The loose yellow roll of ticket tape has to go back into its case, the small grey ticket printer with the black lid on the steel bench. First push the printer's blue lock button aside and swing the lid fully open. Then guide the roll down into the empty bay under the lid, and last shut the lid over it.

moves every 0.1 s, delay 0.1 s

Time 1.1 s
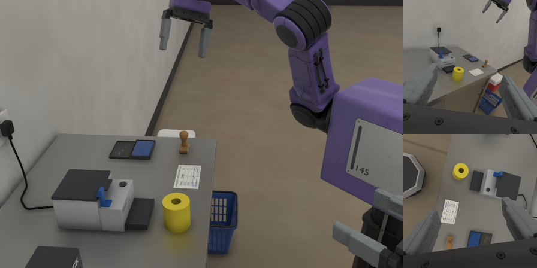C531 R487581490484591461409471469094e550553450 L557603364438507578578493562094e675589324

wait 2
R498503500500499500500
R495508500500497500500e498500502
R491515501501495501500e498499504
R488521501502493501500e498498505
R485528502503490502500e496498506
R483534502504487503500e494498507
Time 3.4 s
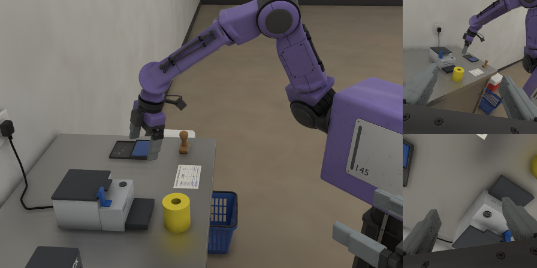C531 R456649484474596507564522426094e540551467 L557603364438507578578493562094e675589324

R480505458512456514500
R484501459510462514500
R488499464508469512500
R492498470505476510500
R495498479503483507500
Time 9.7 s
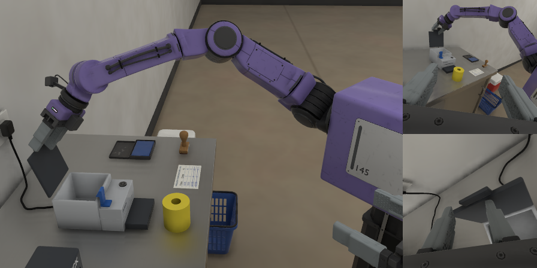C531 R399631460439576479524544587048e512575494 L557603364438507578578493562094e675589324

R550506494504504500509
R555509494506506500500
R556513493507508499506
R556515493508509499500
R556516493509509498506
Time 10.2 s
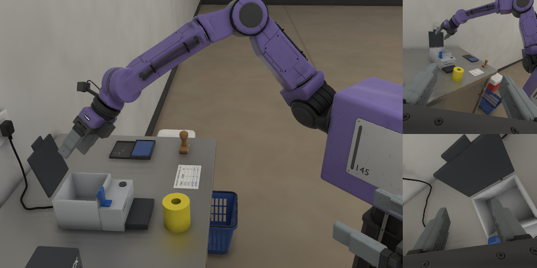C531 R421634457437577488530538587065e527557488 L557602364438507578578493562094e675589324

R556516494509509497500
R557516493509510496507
R557516493509510495500
R558517492508509493506
R558517492508509492500
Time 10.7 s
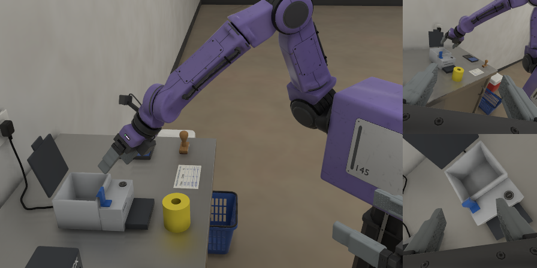C531 R447642454440579507544525586078e546549464 L557603364438507578578493562094e675589324

R559517492508509490508e534501473
R559518492508509489500
R558519492507509489500e525502485
R553521493507508490500e515501494
R546524496506506492500e505500499
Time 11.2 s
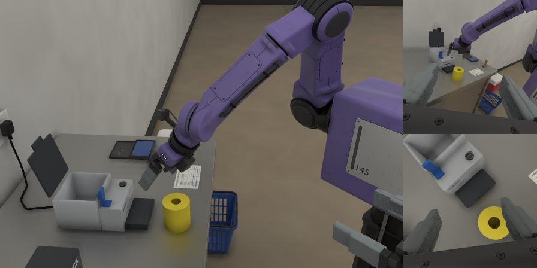C531 R474649450453585525558509581092e562549452 L557603364438507578578493562094e675589324

R532525498e496500501
R519523500501502497500e492501500
R509515501e492501500
hold
hold
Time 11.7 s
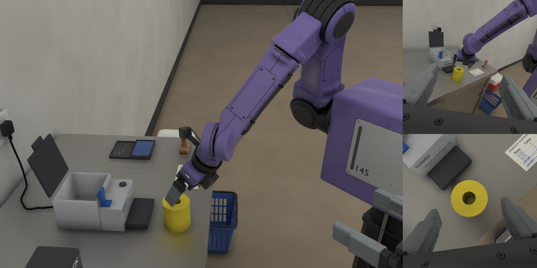C531 R487659449461586532564500577092e562550451 L557603364438507578578493562094e675589324

hold
hold
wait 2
R500500499
R500500499
R500500499
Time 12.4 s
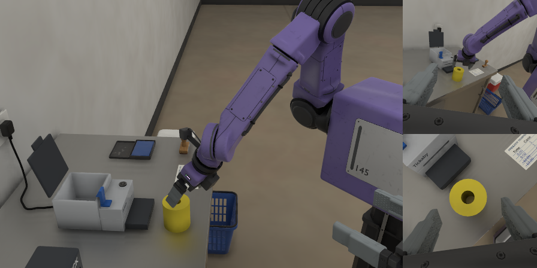C531 R488659449462587532564500577092e561549451 L557603364438507578578493562094e675589324

hold
hold
R495509503
R491518506
R488525509
R487526509
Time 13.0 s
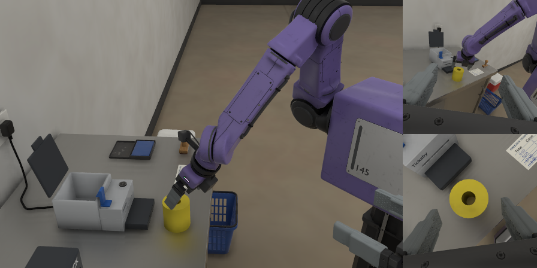C531 R486662450462587532564500577092e559551449 L557602364438507578578493562094e675589324

R488523508
R491519507
R495511505
R498505502
hold
